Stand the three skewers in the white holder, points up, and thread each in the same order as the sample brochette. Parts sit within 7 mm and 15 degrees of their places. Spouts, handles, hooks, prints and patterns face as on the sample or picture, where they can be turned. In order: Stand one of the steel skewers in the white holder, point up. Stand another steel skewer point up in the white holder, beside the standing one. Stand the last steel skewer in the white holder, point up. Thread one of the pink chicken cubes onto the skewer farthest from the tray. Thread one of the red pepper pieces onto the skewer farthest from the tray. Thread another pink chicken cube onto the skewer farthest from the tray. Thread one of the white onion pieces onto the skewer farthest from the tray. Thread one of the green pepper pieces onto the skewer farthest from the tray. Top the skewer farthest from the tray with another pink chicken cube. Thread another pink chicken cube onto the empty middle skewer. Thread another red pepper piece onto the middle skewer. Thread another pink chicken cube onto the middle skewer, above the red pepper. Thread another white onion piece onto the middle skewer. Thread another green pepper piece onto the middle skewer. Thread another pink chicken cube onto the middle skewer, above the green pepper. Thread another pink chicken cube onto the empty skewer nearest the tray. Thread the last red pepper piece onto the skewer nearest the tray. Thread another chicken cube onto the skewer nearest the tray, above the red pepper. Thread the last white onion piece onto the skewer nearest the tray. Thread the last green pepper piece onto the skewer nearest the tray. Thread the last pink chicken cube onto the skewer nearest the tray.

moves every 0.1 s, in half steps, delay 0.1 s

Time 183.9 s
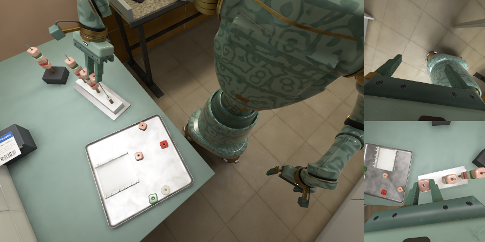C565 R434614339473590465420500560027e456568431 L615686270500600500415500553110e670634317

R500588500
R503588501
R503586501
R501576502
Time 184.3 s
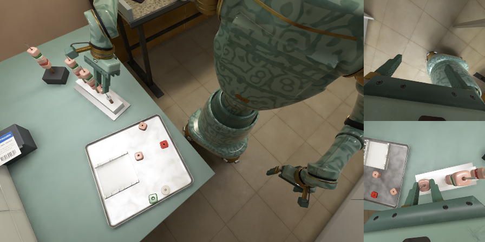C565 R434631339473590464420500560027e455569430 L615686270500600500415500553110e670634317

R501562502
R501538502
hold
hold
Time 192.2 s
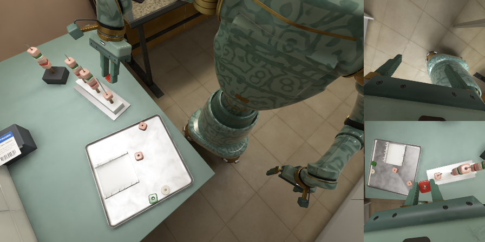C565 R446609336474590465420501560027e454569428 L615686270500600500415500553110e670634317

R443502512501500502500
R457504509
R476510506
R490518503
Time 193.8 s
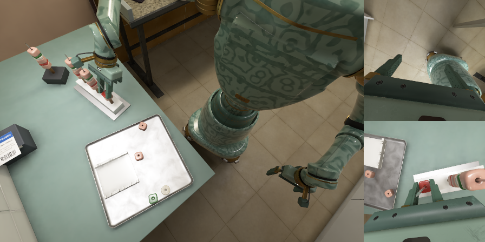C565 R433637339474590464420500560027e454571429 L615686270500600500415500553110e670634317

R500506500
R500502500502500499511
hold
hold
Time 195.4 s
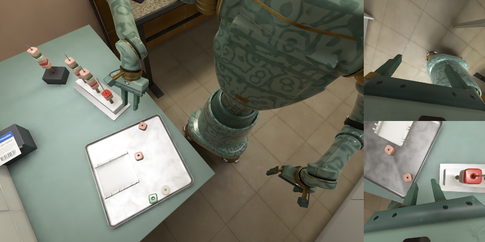C565 R458644328484590460407500536034e451574421 L615686270500600500415500553110e670634317

R544528437500480500500
R535522450499482498500
R520512474
hold
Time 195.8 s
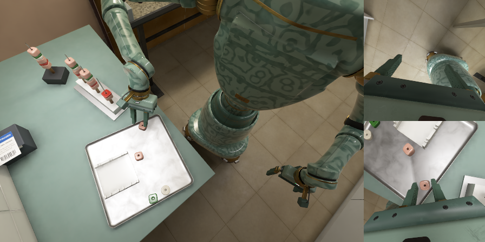C565 R467650315491590458402501522034e446582403 L615686270500600500415500553110e670634317

R503498501498500501500
hold
hold
R500518500
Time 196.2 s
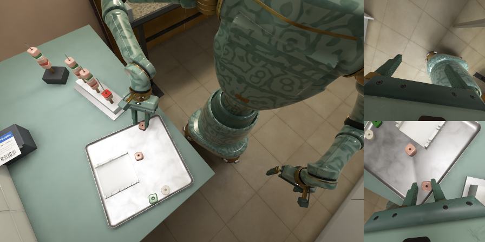C565 R467650315491590457402500522034e446582404 L615686270500600500415500553110e670634317

R501536502
R501534502
R498526501
R500518500
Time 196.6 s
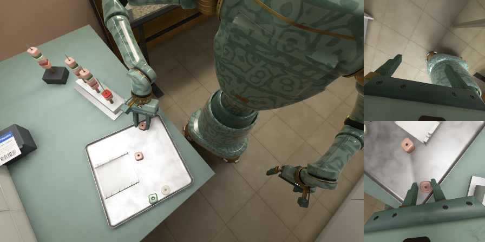C565 R467657315491590457402500522034e447584402 L615686270500600500415500553110e670634317

R500512500
hold
hold
R501498502500498500494
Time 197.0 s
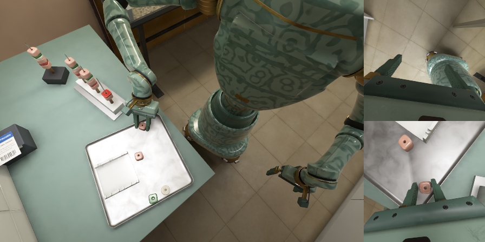C565 R467659315491590457402500522034e447585402 L615686270500600500415500553110e670634317

hold
R500500500500500500494
hold
R500494500500500500494
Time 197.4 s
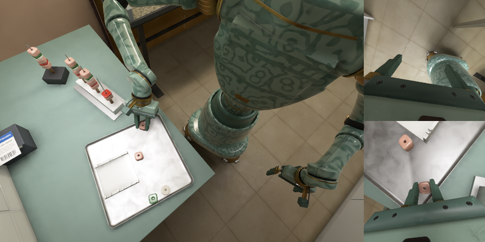C565 R467659315491590457402500521028e447585402 L615686270500600500415500553110e670634317

R500468500e497484504
R499440503500502500500e497470511
R491420514500508500500
R479412525500514500500
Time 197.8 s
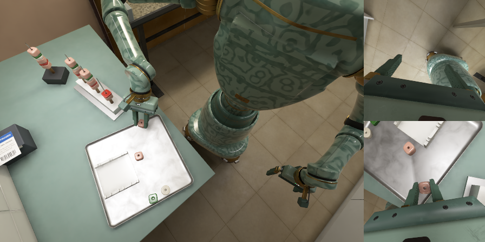C565 R466647316490590457403500524028e446580405 L615686270500600500415500552110e670634317

R468414535500520500500
R462416540502524499500
R461418543502524499500
R461418545500526500500
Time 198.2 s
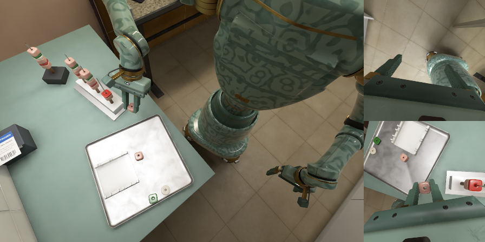C565 R460631323484590459407501538028e448574414 L615686270500600500415500552110e670634317

R459418546500526500500
R459418546500526500500
R466430538500522500500
R473446530503518501500
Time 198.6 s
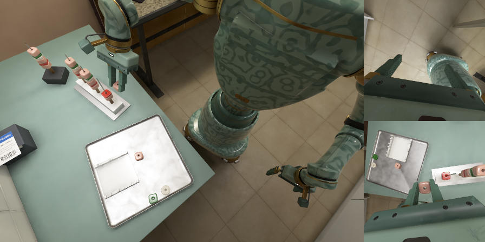C565 R451613333477590463416501554028e452569425 L615686270500600500415500553110e670634317

R484470517
R494490505500504500500
hold
hold
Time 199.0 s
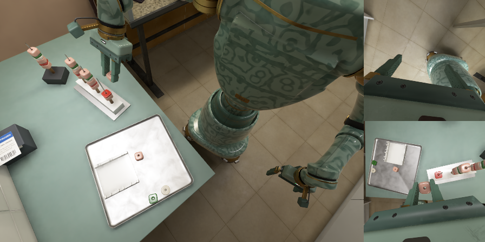C565 R448608336474590465420501560028e454568427 L615686270500600500415500553110e670634317

R477502503500500500492
R452506507
R440504511
R440500511
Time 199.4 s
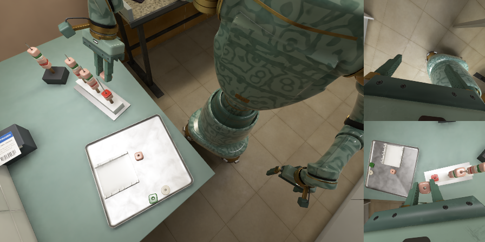C565 R441609337475590465420501560027e454569428 L615686270500600500415500553110e670634317

R455504508
R473510505
R488518504
R498528501
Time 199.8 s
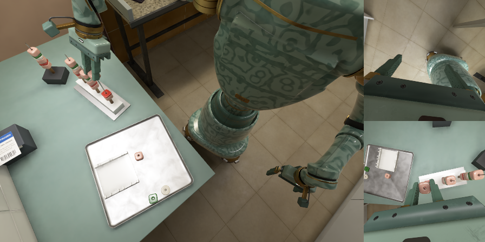C565 R433610339475590465420501560027e455569430 L615686270500600500415500553110e670634317

R502548499
R503570501
R501588502502500499500
R498594501
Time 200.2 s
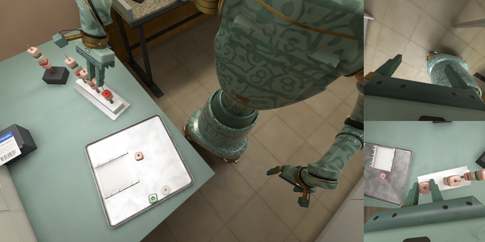C565 R433620338474590464420500560027e455569430 L615686270500600500415500552110e670634317

R501586502
R501572502
R501546502
hold
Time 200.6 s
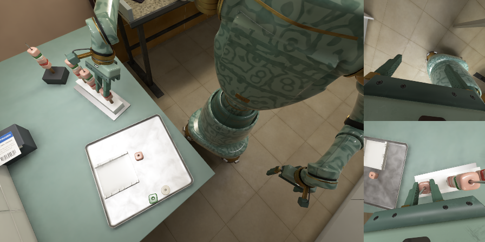C565 R433634338474589464420500560027e455570429 L615686270500600500415500553110e670634317

hold
hold
R501512502
R501504502504500498511
R500502500
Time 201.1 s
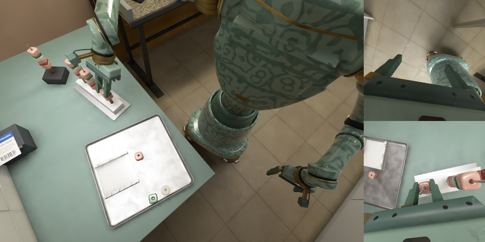C565 R433634338473589464420500560027e455570429 L615686270500600500415500552110e670634317

hold
hold
R503496505
R517490525
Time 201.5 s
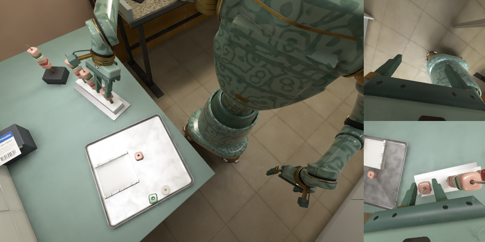C565 R433634338474590465420500560038e454570428 L615686270500600500415500553110e670634317

R538484543
R558482529498492501500
R568484496499484498500
R564494453501478497500
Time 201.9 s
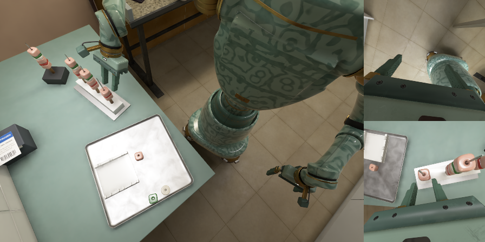C565 R442631344475590463417500556038e459568435 L615686270500600500415500553110e670634317

R556502421500476500500
R551506408500474500500
R550510406500472500500
R551512408500472500500
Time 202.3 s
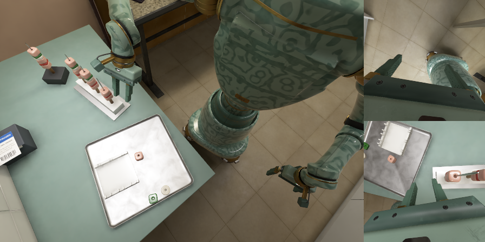C565 R453631330482590460409500542038e451572423 L615686270500600500415500552110e670634317

R551514408500474500500e473524401
R550518411499474498500e481520404
R550522411497474499500
R550526411498474501500
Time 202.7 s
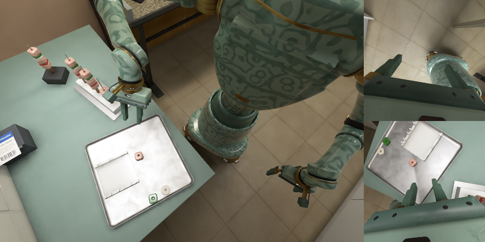C565 R465634309490590458403500523038e445578401 L615686270500600500415500553110e670634317

R549526413500474500500
R549526411500472500500
R549526411498472501500
R549526413497474499500
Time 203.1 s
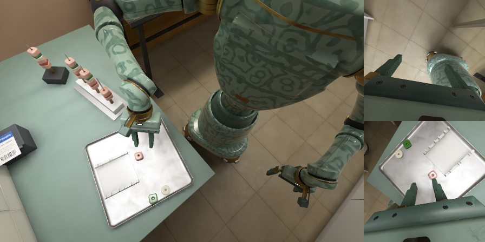C565 R476640289499590457400500502038e446584379 L615686270500600500415500553110e670634317

R549526413497474499500
R547526412498474501500
R546526415500474500500
R539522428499478498500
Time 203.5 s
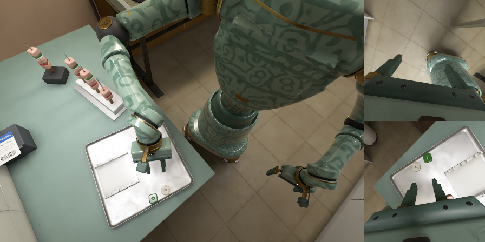C565 R487646270508590457402500481038e453590359 L615686270500600500415500553110e670634317

R531516443497484499500
R517510468498492501500
R503504492498498501500
hold
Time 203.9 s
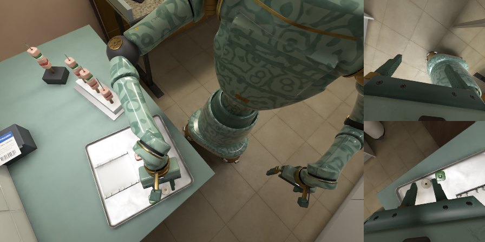C565 R494650257514590459405501469038e461593347 L615686270500600500415500553110e670634317

hold
hold
hold
R500522500
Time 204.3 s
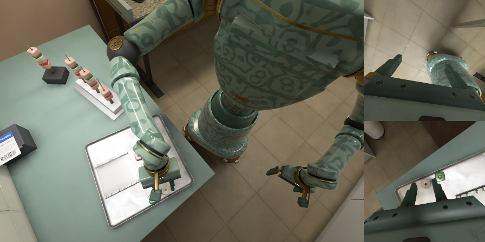C565 R494650257514590458405500469038e461593348 L615686270500600500415500552110e670634317

R500544500500498500500
R500542500
R501528502500500500500
R501518502
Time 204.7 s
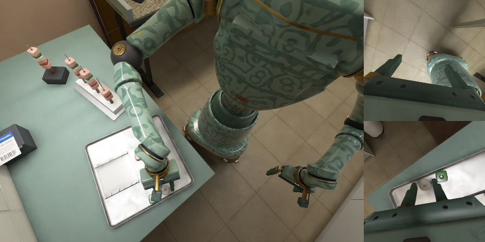C565 R494658257514590459405500468038e462597348 L615686270500600500415500552110e670634317

R501510502
R500504500
hold
hold
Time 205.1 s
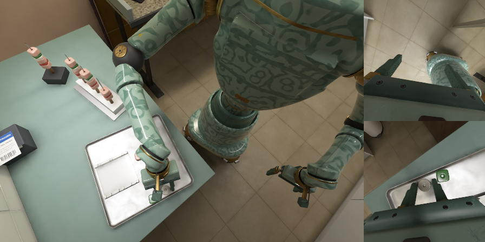C565 R494660257514590458405500469038e463598348 L615686270500600500415500553110e670634317

R501498502500500500495
hold
R500500500500500500495
hold
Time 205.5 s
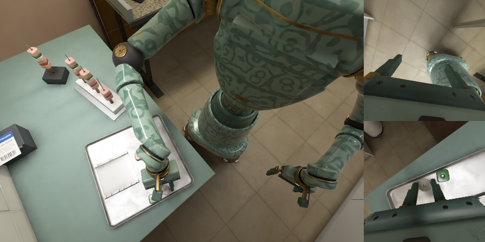C565 R494660257514590459405500469030e463598348 L615686270500600500415500553110e670634317

R500500500500500500495
hold
R500494500500500500495
R498468501e490476498
R497438506500502500500
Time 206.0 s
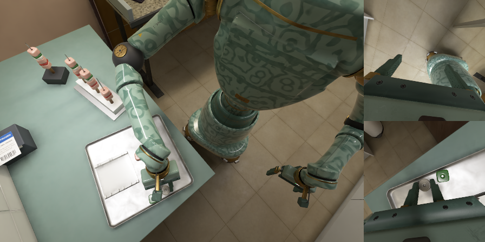C565 R494659257514590459405501469029e463598348 L615686270500600500415500553110e670634317

R485426528500510500500
R470430551500518500500
R460444570500524500500
R454454580502528499500
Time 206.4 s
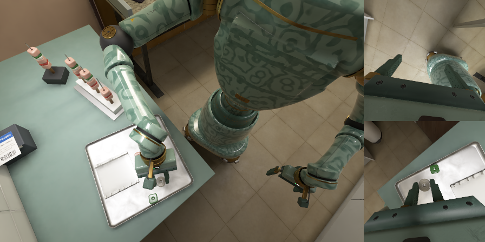C565 R489644265510590457402500478029e456589353 L615686270500600500415500553110e670634317

R451456584502530499500
R452458586502530499500
R452458586502530499500
R450458585502530499500
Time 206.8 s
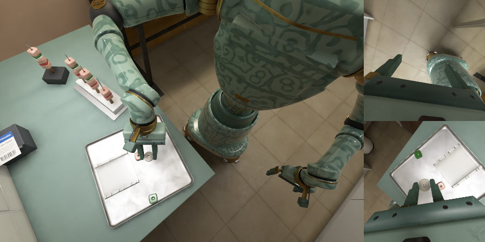C565 R479635284500590456400500500029e448583371 L615686270500600500415500552110e670634317

R450458585501530502500
R451458587501530502500
R451458587502530499500
R452460586502530499500
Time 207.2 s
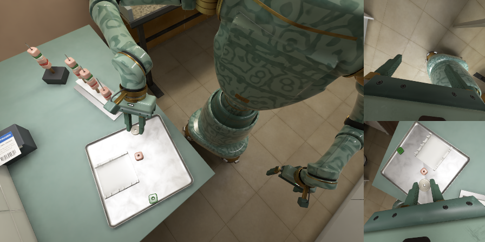C565 R466624305489590457403500526029e445575396 L615686270500600500415500553110e670634317

R451458584502530499500
R449458588502530499500
R450458589500530500500
R452458586501530502500
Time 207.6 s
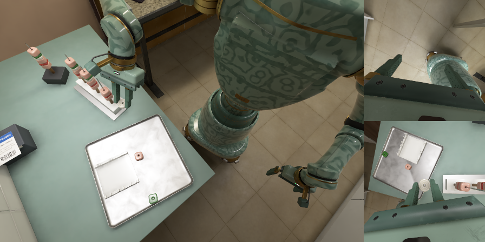C565 R457616321481590460410501544029e447571410 L615686270500600500415500553110e670634317

R459464573503526501500
R467472558502520499500
R479484533500512500500
hold
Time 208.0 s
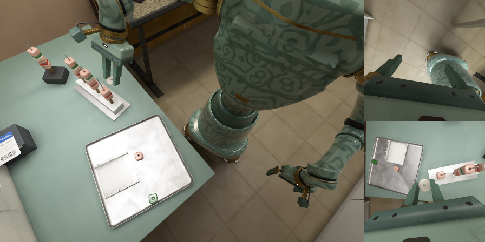C565 R448609336475590464419501559029e453569426 L615686270500600500415500553110e670634317

hold
hold
R479502507500500500504
R456504514
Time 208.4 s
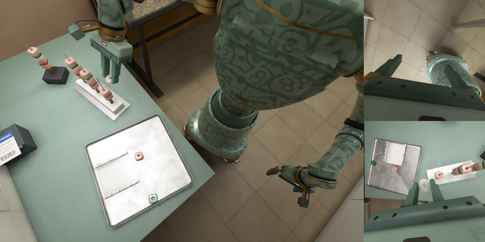C565 R448609336474590465420500559029e454569427 L615686270500600500415500553110e670634317

R445504515
R447502514
R461504511
R477508508
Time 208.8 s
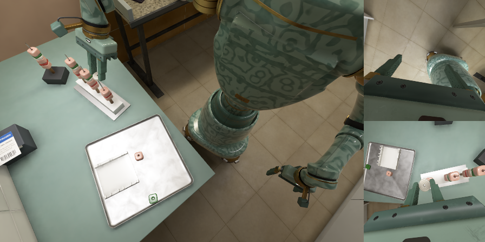C565 R435610339474590465420500559029e456569431 L615686270500600500415500553110e670634317

R490518503
R497530499
R500552500
R501578502502500499500
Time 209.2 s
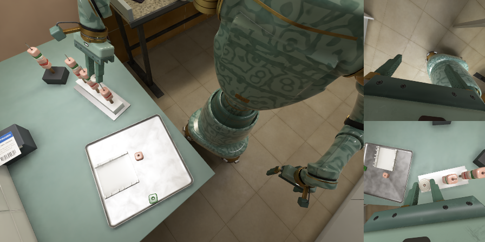C565 R434617339473590464420500560029e456569431 L615686270500600500415500553110e670634317

R499584503
R501574502
R503546501
hold
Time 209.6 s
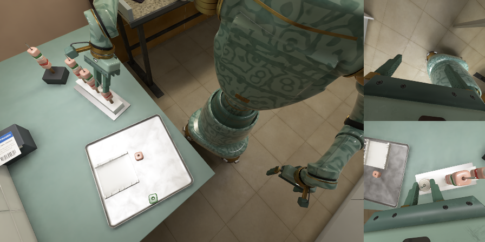C565 R434629339474590465420500560029e456570431 L615686270500600500415500553110e670634317

R501510502
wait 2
R501506502
R500502500502500499512
R500502500
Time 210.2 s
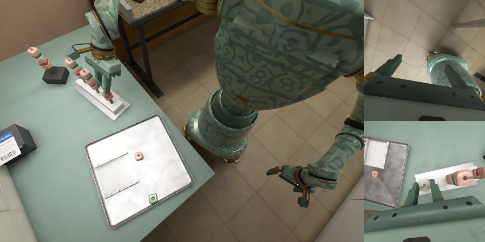C565 R434630340474590464420500560031e456570430 L615686270500600500415500553110e670634317

hold
hold
R505496504
R520490526
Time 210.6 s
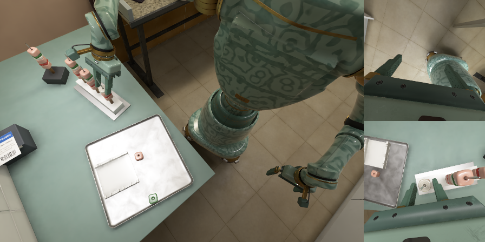C565 R434630339474590465420500560041e455570430 L615686270500600500415500553110e670634317

R538484543e529498546
R555482523500492500500
R562484486501482497500
R556494444501476497500
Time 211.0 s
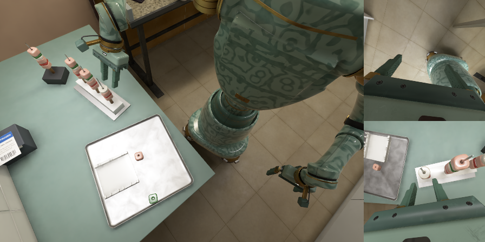C565 R443627345475590464417500556041e459569436 L615686270500600500415500553110e670634317

R546502411500474500494
R539508401500474500500
R539510401500472500500
R539514401500472500500
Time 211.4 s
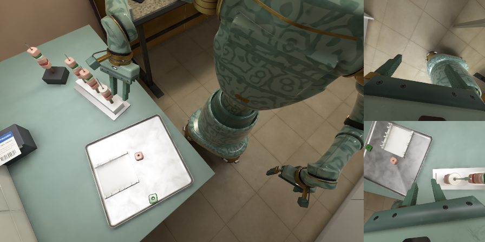C565 R452627328482590461409500541035e451571422 L615686270500600500415500552110e670634317

R539518401500472500500e473512397
R539524403497474499500
R538526404497474499500
R537530406498472501500
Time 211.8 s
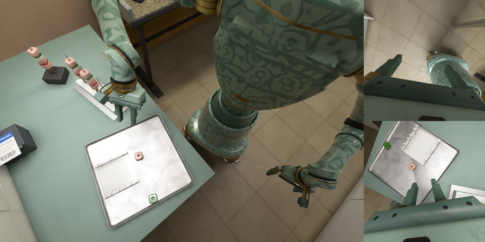C565 R461631307491590458402500521035e445575399 L615686270500600500415500553110e670634317

R537530406498474501500
R537532406500474500500
R535532407498474501500
R537532406497474499500
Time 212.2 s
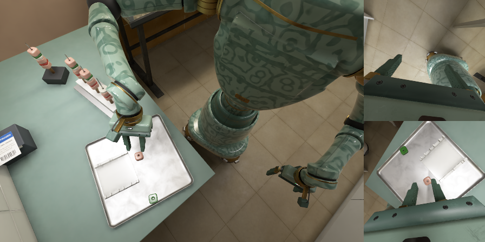C565 R470638285500590457400500501035e446580377 L615686270500600500415500553110e670634317

R536530405498474501500
R536530405498472501500
R534530410498474501500
R529526422498478501500
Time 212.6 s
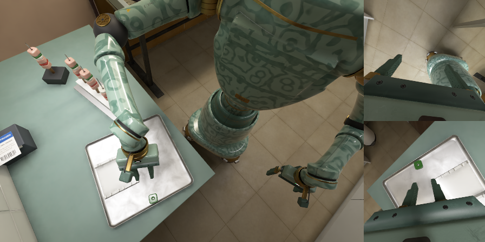C565 R478646264509590458402501480035e453586357 L615686270500600500415500553110e670634317

R522522439498482501500
R513512464e525504466
R501502488498498501500
hold
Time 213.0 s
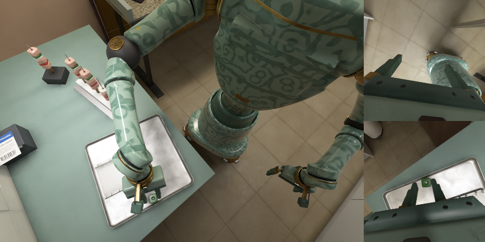C565 R484651251515590460406501467035e462590344 L615686270500600500415500553110e670634317

hold
hold
hold
R500522500
R502544499
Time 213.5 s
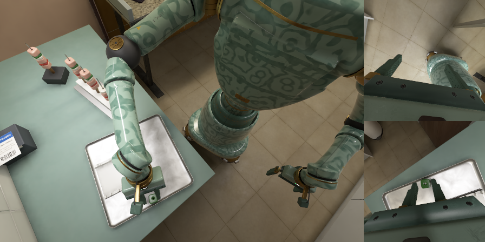C565 R484650251514590459406500467035e462589344 L615686270500600500415500552110e670634317

R502542499
R498530501
R498518501
R501510502
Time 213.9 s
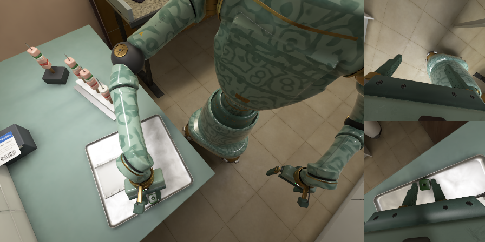C565 R484659250515590459405500467035e465595343 L615686270500600500415500553110e670634317

hold
R500500500
R500500500500500500495
hold
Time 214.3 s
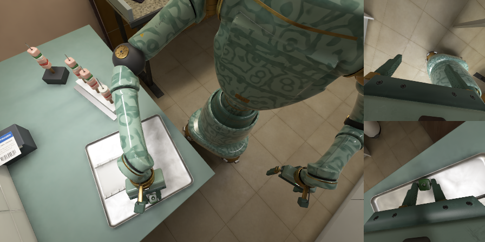C565 R484660250514590459406500467035e465595343 L615686270500600500415500553110e670634317

R500498500500500500495
hold
R501494502
R501466502500500500495
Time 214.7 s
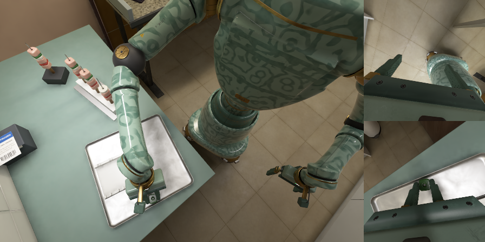C565 R484660250515590459406500467027e465595343 L615686270500600500415500553110e670634317

R497436506500502500500
R488426529500510500500
R478432557499518498500
R468444577499524498500e446456573
